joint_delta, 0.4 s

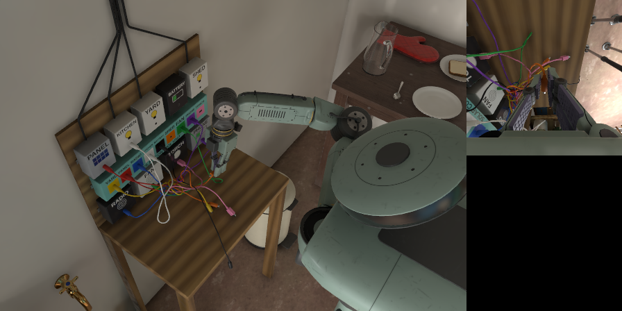R joints 77 109 -72 111 121 -92 -45, 634 -83 178, 2 17 -99, -100 9 0, 11. Torso joints 605. Base. Camera 81 568 1250, 39 -51 -77, -80 -60 0

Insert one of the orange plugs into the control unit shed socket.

R480505536484444503963489
